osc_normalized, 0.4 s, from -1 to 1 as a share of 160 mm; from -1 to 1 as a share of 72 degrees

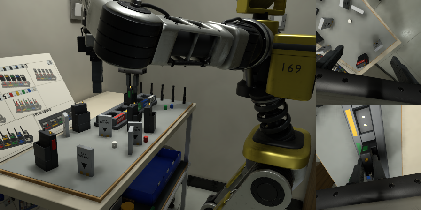R 534 -75 920, -1 0 -100, 99 16 -1, 19. L 350 335 1040, 0 0 -100, -64 76 0, 110. Base. Camera -106 835 1180, 47 -84 -28, -87 -50 4

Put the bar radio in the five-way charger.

[0.000, -0.001, -0.061, 0.000, 0.000, 0.000, 0.99, 0.000, 0.000, 0.000, 0.000, 0.000, 0.000, -1.00, 0.000, 0.000, 0.000]
